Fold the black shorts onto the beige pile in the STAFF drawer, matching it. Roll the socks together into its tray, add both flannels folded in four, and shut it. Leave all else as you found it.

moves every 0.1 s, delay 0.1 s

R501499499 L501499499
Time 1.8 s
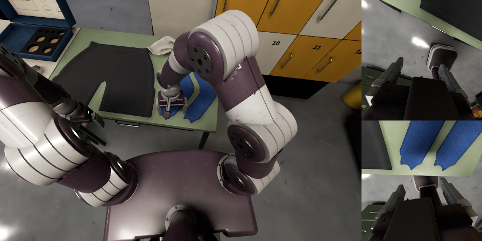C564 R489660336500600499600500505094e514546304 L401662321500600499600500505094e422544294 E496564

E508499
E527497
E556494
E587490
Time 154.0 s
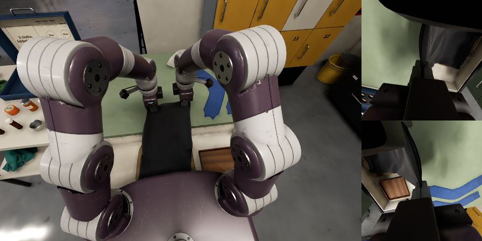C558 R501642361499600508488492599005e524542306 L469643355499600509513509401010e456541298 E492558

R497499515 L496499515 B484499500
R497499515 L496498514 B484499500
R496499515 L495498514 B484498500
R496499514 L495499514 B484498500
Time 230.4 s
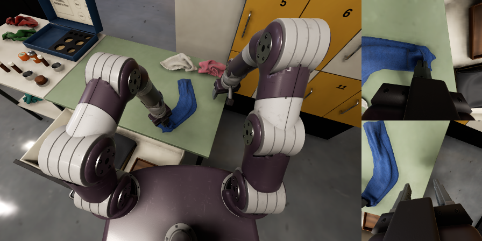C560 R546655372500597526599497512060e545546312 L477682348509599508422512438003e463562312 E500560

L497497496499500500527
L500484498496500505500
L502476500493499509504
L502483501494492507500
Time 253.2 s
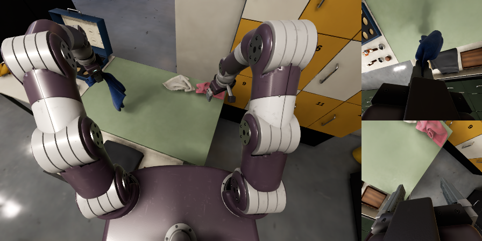C560 R542656375505597524587484547094e543547314 L406638383488598517559520422009e433552313 E500560

R481512515496445477500
R478513518495439472500
R474513522495433468500
R468511526495428464500
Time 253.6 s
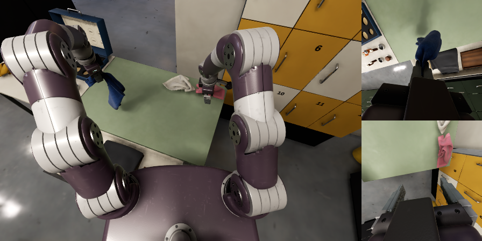C560 R533662383520594527509471595094e533555321 L406638383488598517559521422009e433552313 E500560

R462507529496426459500
R453503530498425455500
R443498529500426450500
R433493524504428446500 L501498498
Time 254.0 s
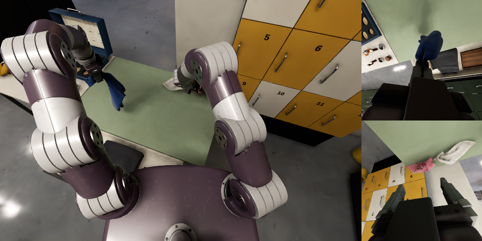C560 R515665396533578553409510541094e517566324 L406638383488598516559520422009e433552312 E500560

R424487517508431444500
R419482506512437443500
R418480496516443444500
R419480486520449446500
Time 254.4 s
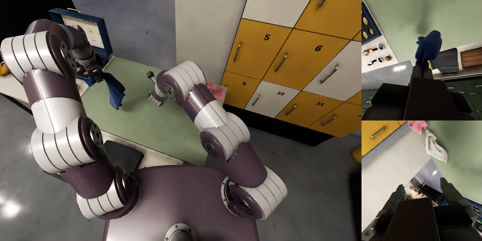C560 R481660402515546587454581465094e500576320 L406638383488598516559520422009e434552312 E500560

R423481477523454450500
R428483469525460454500
R434485462527465459500
R436486453529466460500
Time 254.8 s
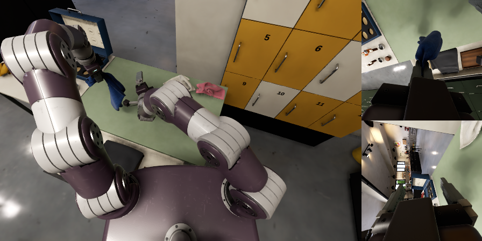C560 R449653394478519596537592490094e492585312 L406638383488598516559520422009e434552313 E500560

R445488451528471467500
R460491460522479477500e524542468 Le499500501
R471495469517484483500e520534477 Le499499501
R481495476513488488500e508515489 Le500499501
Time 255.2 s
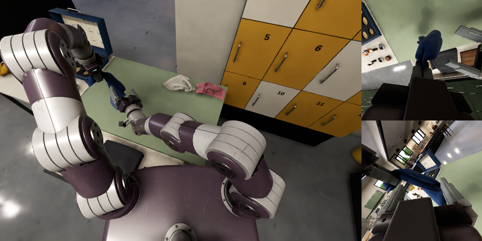C560 R427648377447502585568561541094e498600298 L406637383488598516559520422009e434551313 E500560

R491497486507494494500
R498499494503498499500
hold
hold
